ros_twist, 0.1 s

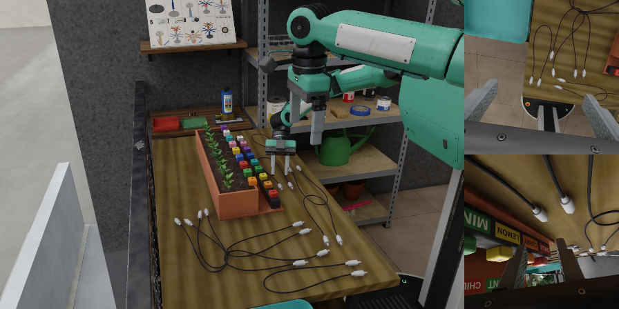R 502 -271 884, 24 67 -70, -94 33 0, 37. L 608 186 1258, 0 0 -100, 0 -100 0, 110. Base. Camera 902 882 1569, -17 -88 -45, -98 20 -2

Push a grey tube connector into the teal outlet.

right_twist: {linear: {x: -0.012, y: 0.007, z: -0.112}, angular: {x: -0.04, y: 0.02, z: 0.04}}
right_gripper: {position: 0.028}
left_twist: {linear: {x: 0.000, y: 0.000, z: 0.000}, angular: {x: 0.00, y: 0.00, z: 0.00}}
left_gripper: {position: 0.110}
cmd_vel: {linear: {x: 0.000, y: 0.000}, angular: {z: 0.00}}
